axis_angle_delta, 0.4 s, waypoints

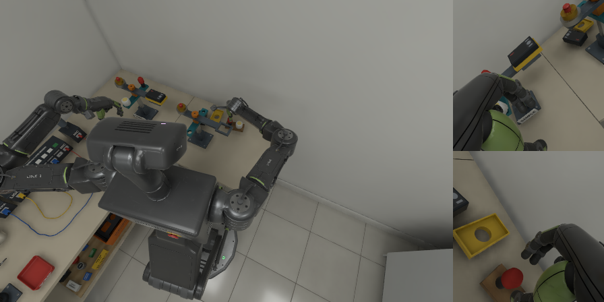R 606 -42 101, -1 1 -100, 95 33 0, 44, tips 15 17 124, 24 76 126, 7 76 126, -10 40 66, -22 39 59. L 308 409 297, 1 -1 -100, -97 26 -1, 45, tips 15 -16 124, 24 -77 125, 6 -77 125, -10 -40 66, -22 -39 59. Base. Camera -96 -225 1017, 46 14 -88, 27 -96 -1

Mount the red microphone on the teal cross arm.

right position: 0.0 0.1 -3.3; gripper: 3.0; thumb: 0.0 0.5 0.0; index: 0.0 -0.9 -0.1; middle: 0.0 -0.8 -0.1; ring: 0.0 0.0 0.0; little: 0.1 0.0 0.0
left position: 0.0 0.0 0.0; gripper: 4.6; thumb: 0.0 0.0 0.0; index: 0.0 -0.1 0.0; middle: 0.0 -0.1 0.0; ring: 0.0 0.0 0.0; little: 0.0 0.0 0.0
base: 0.0 0.0 0.0
